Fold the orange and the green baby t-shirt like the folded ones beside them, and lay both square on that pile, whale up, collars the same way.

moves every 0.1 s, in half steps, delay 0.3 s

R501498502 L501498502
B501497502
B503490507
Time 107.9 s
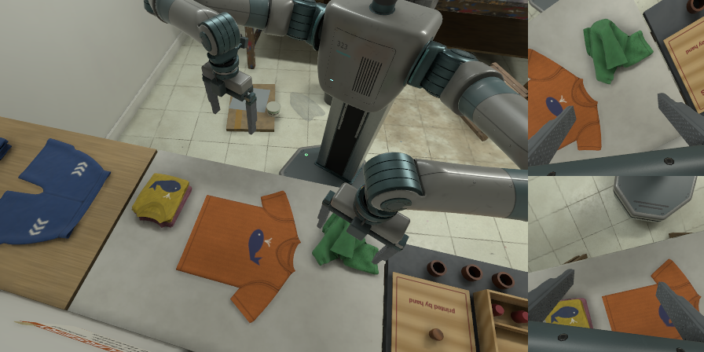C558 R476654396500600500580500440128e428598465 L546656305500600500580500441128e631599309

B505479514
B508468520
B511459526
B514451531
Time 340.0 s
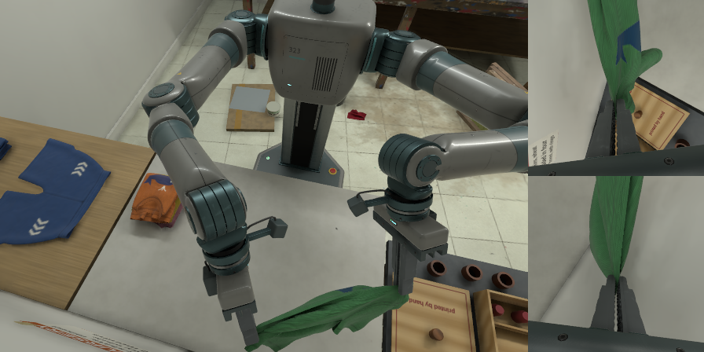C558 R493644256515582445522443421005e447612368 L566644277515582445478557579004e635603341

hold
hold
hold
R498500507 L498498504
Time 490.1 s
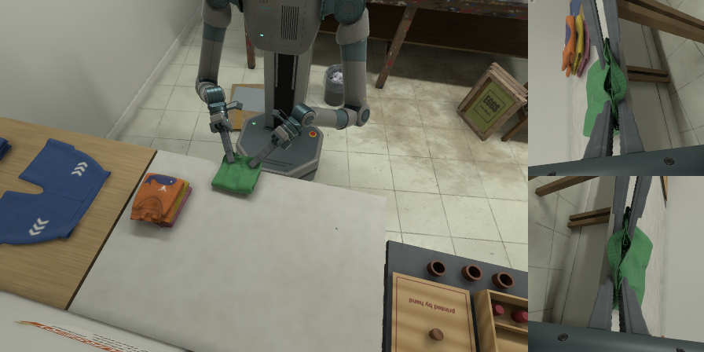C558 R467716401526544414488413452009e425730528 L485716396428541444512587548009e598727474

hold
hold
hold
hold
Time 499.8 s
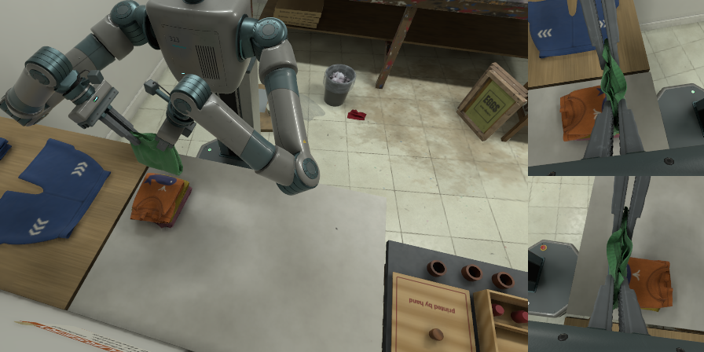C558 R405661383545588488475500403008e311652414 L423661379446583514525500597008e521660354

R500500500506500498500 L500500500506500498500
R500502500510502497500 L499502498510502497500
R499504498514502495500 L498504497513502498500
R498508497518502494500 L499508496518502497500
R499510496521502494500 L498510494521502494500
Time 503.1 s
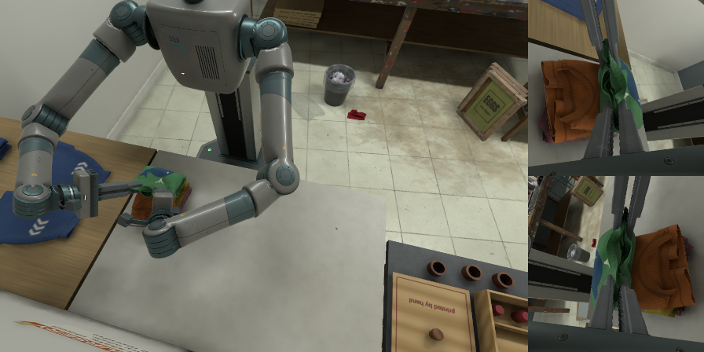C558 R399691361564560549480574435008e323662406 L416691356465556575520426565008e508667355

hold
hold
hold
R502498503
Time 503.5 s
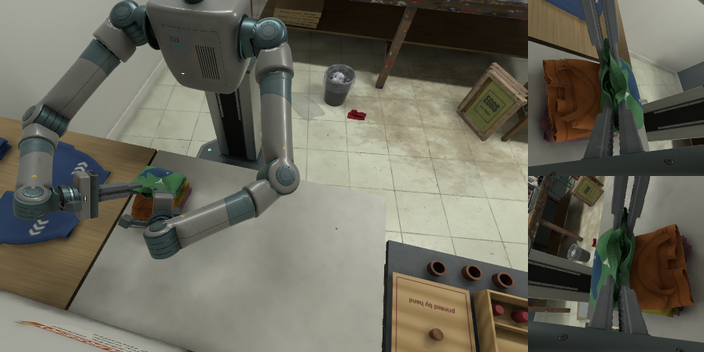C558 R398691361564559549480574436008e323662406 L416691355464556575519426565008e508667355

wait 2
R501498502
hold
R500500500 L500500500502502499500
R500504497 L499504498
R499510496502500499500 L498510494503500500500
R500516493e512498489 L500514493503500500500
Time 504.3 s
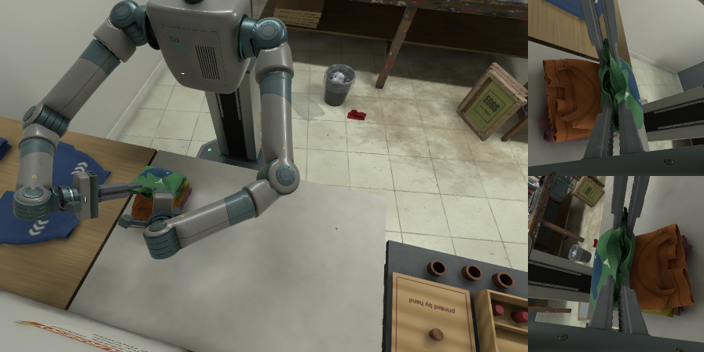C558 R398691361564559549481575436008e323663406 L416691355464556575519426564008e508667355

R498518491504500499500e512490486 L500518490504500499500
R499518488e513488485 L497520490
R497518490e515494486 L497518490503500498500
R498516491502500499500e514500489 L497516492
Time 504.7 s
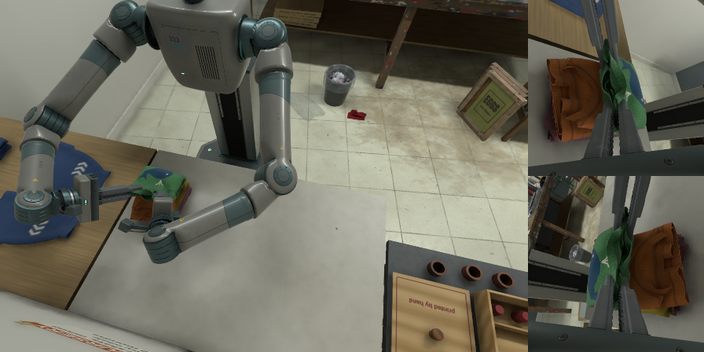C558 R398694359564558550481575437008e324662405 L416694354465554576520425563008e506668355

R499510496 L499510496
hold
R500500500
hold
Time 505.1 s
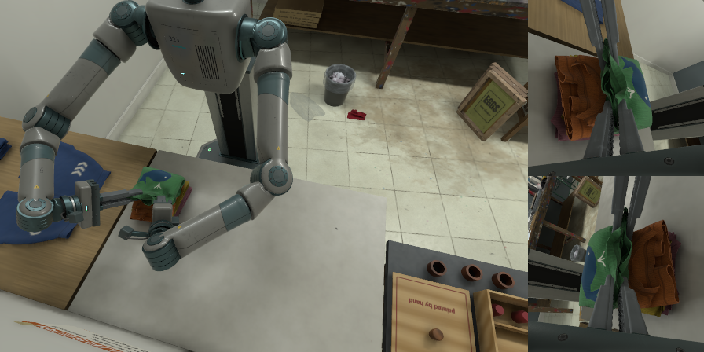C558 R398697357565557551482577438008e326662404 L415697352465554577519424562008e503668355

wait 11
R501496504501500502504 L502498503
R502496506500500500510 L502496506500500500505
R503494508500500500500 L503494508
R503494508 L502494509500500500506
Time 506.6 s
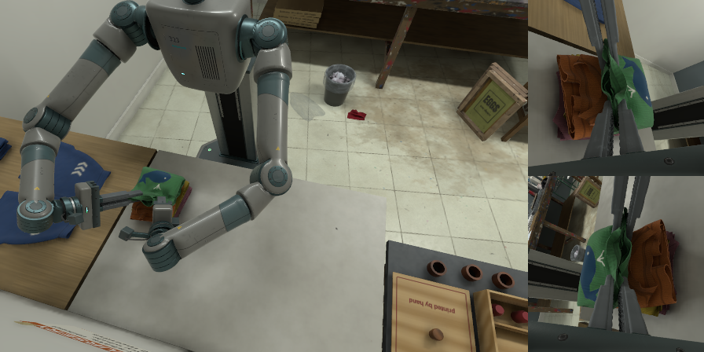C558 R398698357565557551482576438008e326662404 L415697352465554577519424562008e503668355

R503492508 L503492508
R502490506500500500509 L502492506501500502507
R501490504 L502490503
R500490497 L500492497
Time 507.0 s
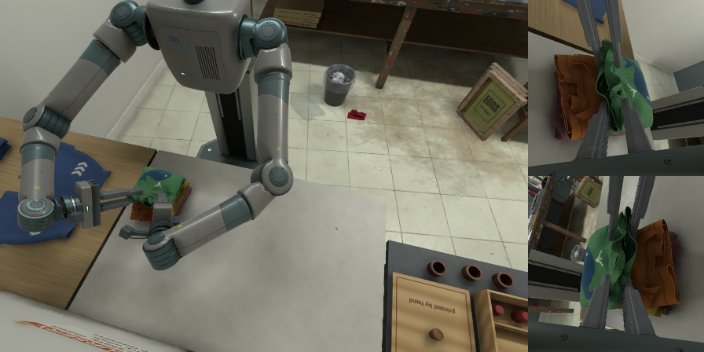C558 R398697358565557551481577438018e325662404 L415696353466554577519424562020e504668355

R497492482 L497492482
R492494466 L490492467e464466489
R489494456 L489492456e455452484
R489492453e544470459 L488492451
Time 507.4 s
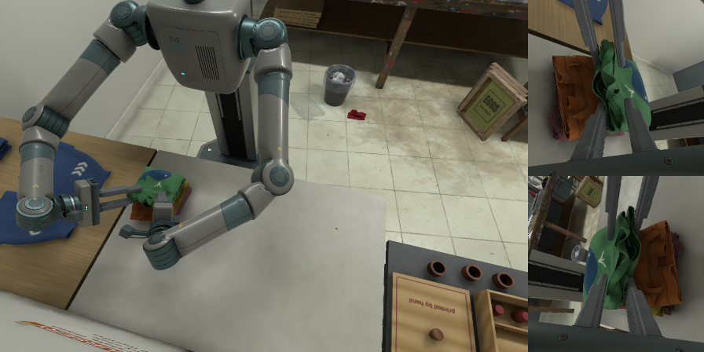C558 R398696358565557551481577438027e325661404 L415695352465553577519423561027e504668355

R488488451e546460458 L487490450
R488484451498500501504e549456458 L488484451497500500504
R489478456492500503500 L490478457493500500500
R490472460486500505503 L491472462485500504505
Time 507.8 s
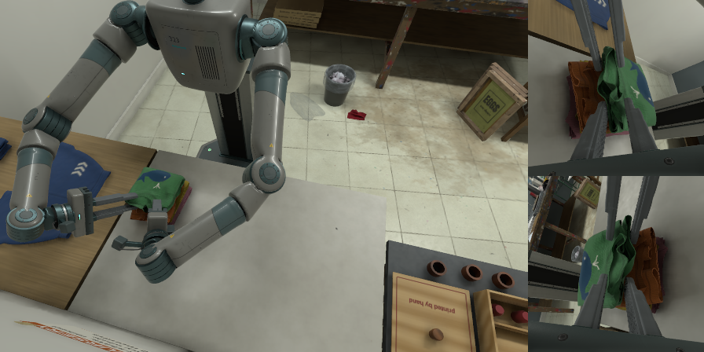C558 R395694349565556551482577439027e332656398 L413694343465553577519423561027e496660353

R491462464480500507500 L492464466479500506500
R493454468478500507503 L491454469478500507503
R494446472478500507500 L494446472478500507500
R493442475478500507500 L493442475479498506500
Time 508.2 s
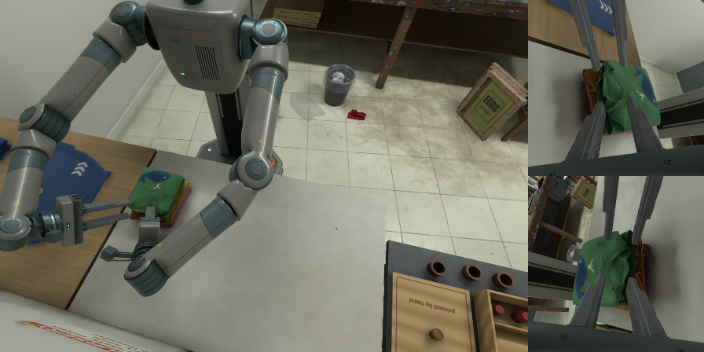C558 R393690341563561548480573434034e336649393 L411690335464557574521428566034e490653352

R495444481482500506500 L495444481481498505500
R498450487484500505503 L498450487484500505503
R500462493488500504500 L500460493488500504500
R499470496491500502500 L499470496492500503500
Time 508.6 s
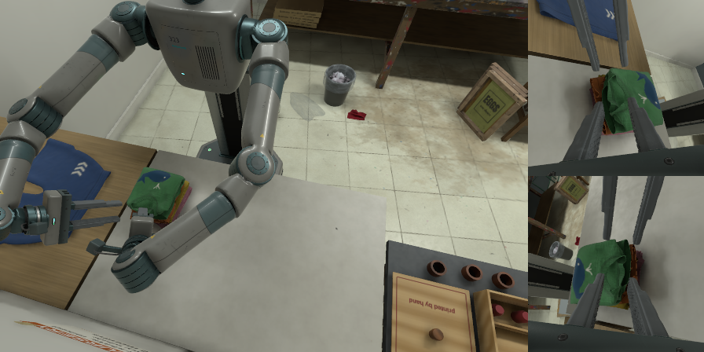C558 R392682336561568540478563426037e335643393 L410682331462564567523436574037e491648350

hold
R500492500
hold
hold
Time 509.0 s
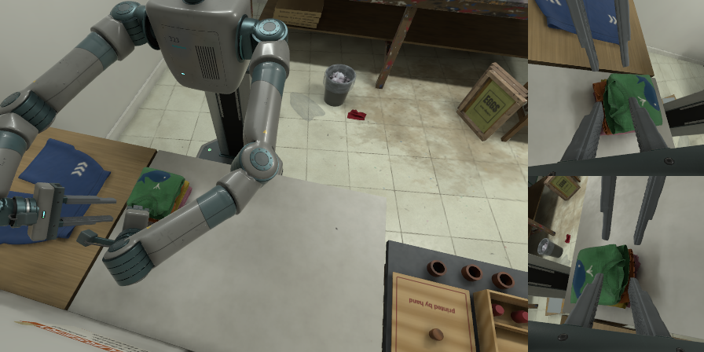C558 R392675334559572535476558422040e333638393 L409675329461568562524442578040e493643349

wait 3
R501496504
L502498503
hold
hold
R502498503
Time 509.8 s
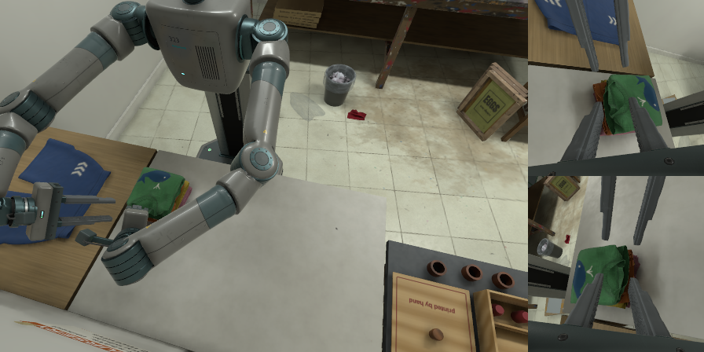C558 R392675334560572535477558422040e333638393 L409675329461568562524442578040e493643349

L501498504
hold
R502498506498500501500 L503498508497500500500
R504498512 L504498512496500501500
R506498521494500502500 L506498521494500502497
R507498530491500502500 L507498530492500503500
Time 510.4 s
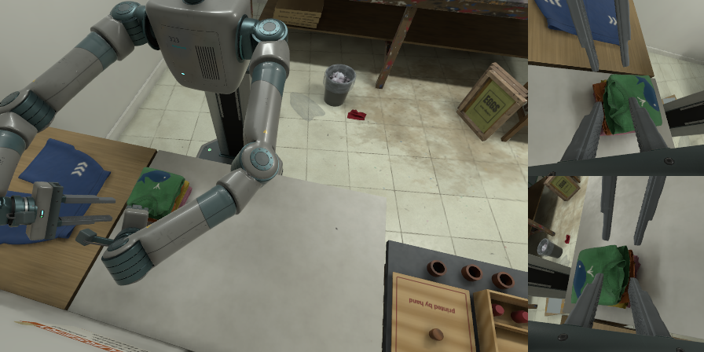C558 R392675334560572535476557422040e333638394 L409675329461568562524443578040e493643349

R509498538488500504496 L511498537488500504500
R510500546485502504500 L512498546486500505500
R514502555484500505500 L514500555484500505500
R514502562481500505500 L517502562482500506500
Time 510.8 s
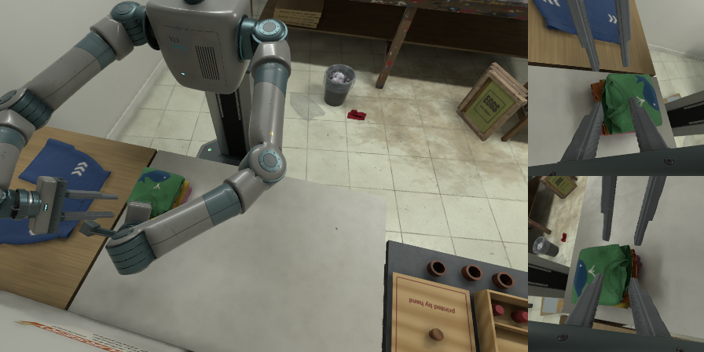C558 R393675339558575532476553419036e327639397 L410675333460571558525447581040e500645349

R517504565479500506495 L517504565479500509493
R517504565478500507500 L518506567479500509500
R517506565478500507497 L517506565478500507500
R516506563476500505500 L516508563478502507500
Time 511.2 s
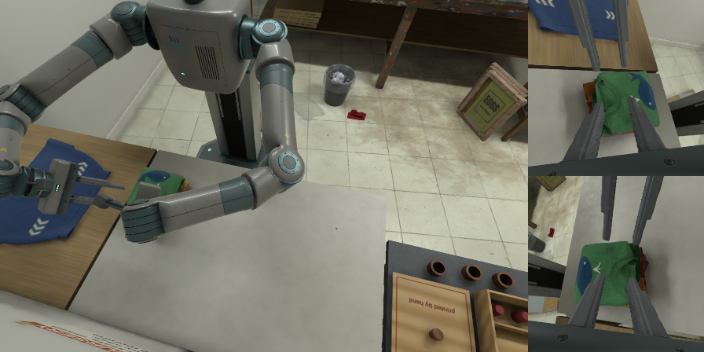C558 R395676348556580522473543414031e316641406 L413676343457575550526458587030e513649350

R514510562476500505500 L516510561478502507495
R515512559476498505500 L516514561478500507500
R515518559478498507496 L518518559478500507500
R516526561478500507500e472504536 L516526561478500507500
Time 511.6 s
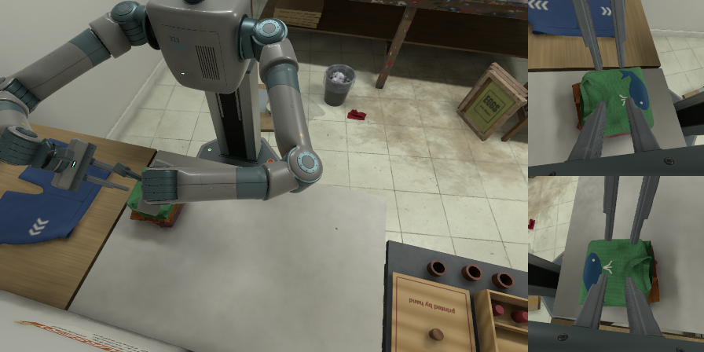C558 R398677359552585510472528408028e308642414 L415677354454580539528472592025e523651352

R515532556478500507500 L515532556479502509496
R513536550478500507500 L513536550478502507500
R511536542479500506496 L511536542479500509500
R509536531481500505500 L509536531480500507500
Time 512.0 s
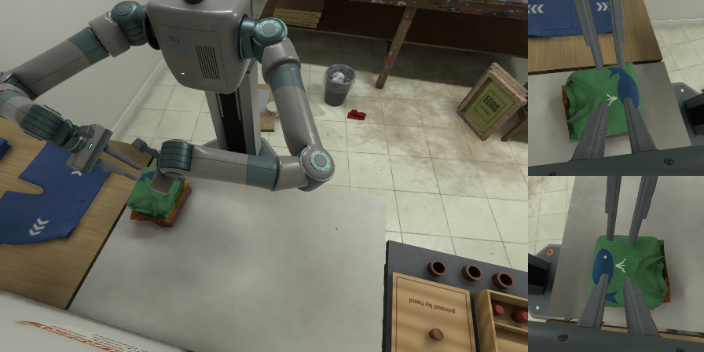C558 R400682369548588498471513405024e303642421 L418682364450582527529487595021e531654355

R506536521487500502500 L507536520486500505500
R504538512 L504538512
R502538506498498501500 L502538506
R501540504 L501540504
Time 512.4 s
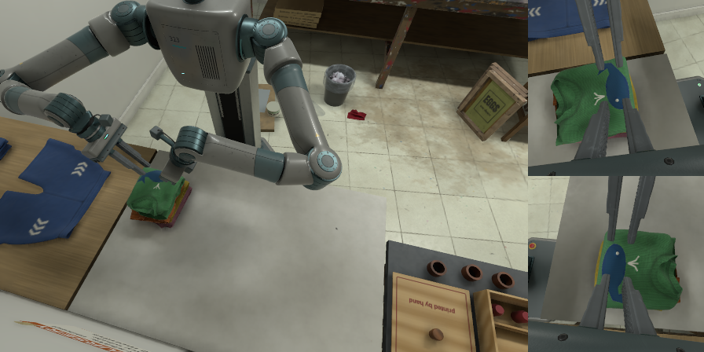C558 R402688375545588488470502404020e300645425 L419688370447583518529498596021e535658357

R501538504 L501538504
R502536506 L502536506500500500497
R501530504 L502530503
R500526503 L502526503
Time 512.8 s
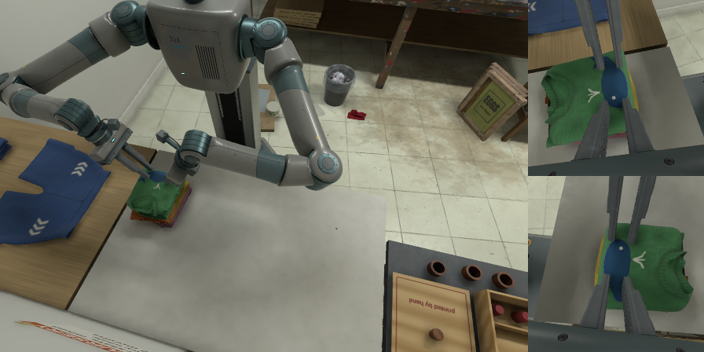C558 R402695376545588487471500404020e300649427 L420695370446583516529500596021e537662359

R501520502 L501522502
R501516502 L501516502
R501510502 L501510502
L501506502
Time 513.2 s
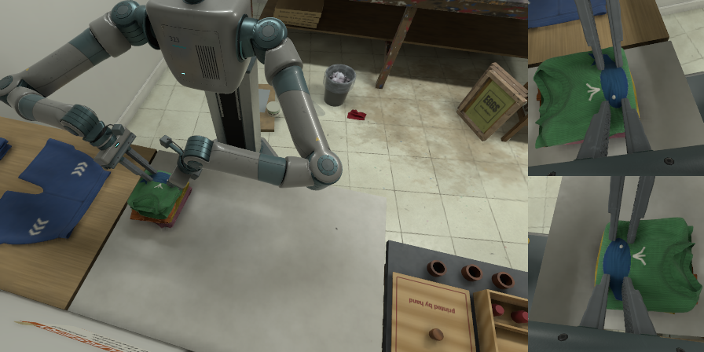C558 R402700376545588487471500404020e300652428 L420700371446583516529500596018e538666360

hold
hold
hold
hold
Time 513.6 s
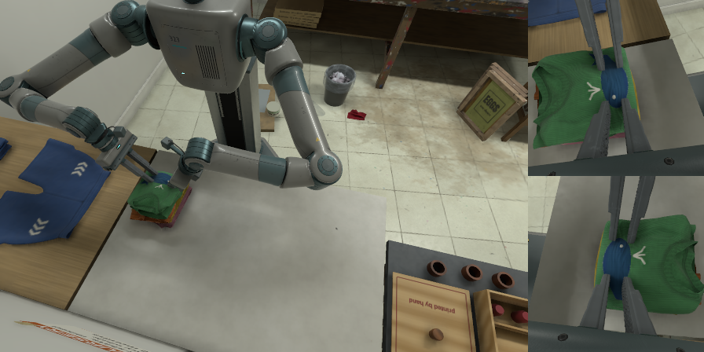C558 R402702376545588487471500404020e300654429 L420702371446583516529500596018e538667361

R501496502 L501500502
R501492502 L501494502
R501484502 L501486502
R501476502 L501478502
R501466502 L500468503
R501458502 L500458503
R501452502 L501452504
